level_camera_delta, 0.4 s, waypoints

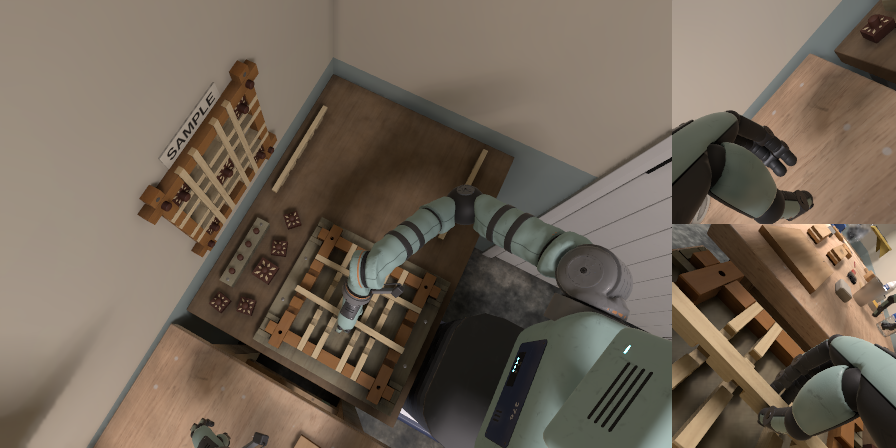R 36 1024 63, 1 100 1, -49 2 -87, 11, tips 13 27 105, 18 51 105, 4 50 106. L -249 982 -173, 0 100 0, 88 0 -48, 25, tips 12 -20 104, 18 -58 105, 4 -58 105. Base. Camera 1091, 0 96 28, 100 0 0

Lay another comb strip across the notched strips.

R497503496499499501489t500503499i500498500m500499499 L501499501500500500501t500500500i499500500m500500500 B500500500
